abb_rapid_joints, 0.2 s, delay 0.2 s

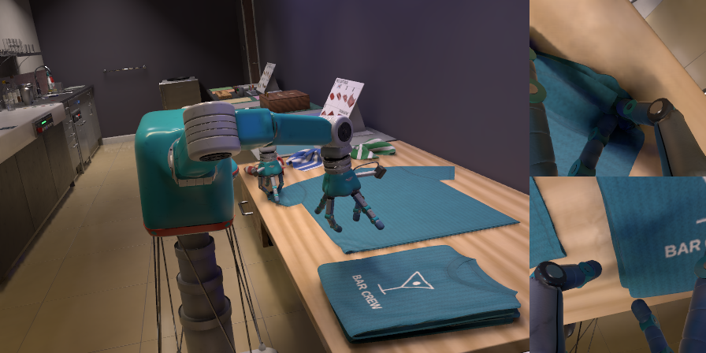R joints -1 114 3 121 -73 71 3, 351 -447 932, 11 1 -99, -88 -46 -10, 43, tips 0 -28 123, 95 0 110, 0 28 123, -93 0 111. L joints 69 53 -71 138 -103 91 -83, 293 170 813, 0 1 -100, -100 1 0, 4, tips 0 8 122, 92 0 112, 0 -9 122, -91 0 113. Torso joints 357. Base. Camera 22 -1403 1357, 15 95 -29, 98 -19 -11
T_ROB_R: MoveAbsJ [-0.5,114.1,3.0,121.1,-72.6,71.3,3.4], vmax, fine, tool0;
T_ROB_R: g_MoveTo 43.2;
T_ROB_R: Set_thumb [0.0,-28.5,122.9];
T_ROB_R: Set_index [95.0,0.0,109.7];
T_ROB_R: Set_middle [0.0,28.1,123.2];
T_ROB_R: Set_ring [-92.9,0.0,111.4];
T_ROB_L: MoveAbsJ [68.8,52.7,-70.8,137.6,-102.7,91.0,-82.6], vmax, fine, tool0;
T_ROB_L: g_MoveTo 4.1;
T_ROB_L: Set_thumb [0.0,8.2,121.9];
T_ROB_L: Set_index [91.7,0.0,112.5];
T_ROB_L: Set_middle [0.0,-9.3,122.0];
T_ROB_L: Set_ring [-91.4,0.0,112.7];
Set_torso [357.2];
Set_base [0.0,0.0,0.0];

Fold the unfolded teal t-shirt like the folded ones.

T_ROB_R: MoveAbsJ [19.3,106.4,-15.6,121.5,-75.5,74.8,5.4], vmax, fine, tool0;
T_ROB_R: g_MoveTo 43.4;
T_ROB_R: Set_thumb [0.0,-27.8,122.7];
T_ROB_R: Set_index [96.6,0.0,108.7];
T_ROB_R: Set_middle [0.0,28.2,123.1];
T_ROB_R: Set_ring [-96.6,0.0,108.0];
T_ROB_L: MoveAbsJ [68.7,52.6,-71.0,137.5,-103.0,90.9,-82.6], vmax, fine, tool0;
T_ROB_L: g_MoveTo 6.3;
T_ROB_L: Set_thumb [0.0,9.3,122.5];
T_ROB_L: Set_index [94.3,0.0,110.0];
T_ROB_L: Set_middle [0.0,-10.5,122.6];
T_ROB_L: Set_ring [-95.0,0.0,109.3];
Set_base [0.2,0.0,0.0];
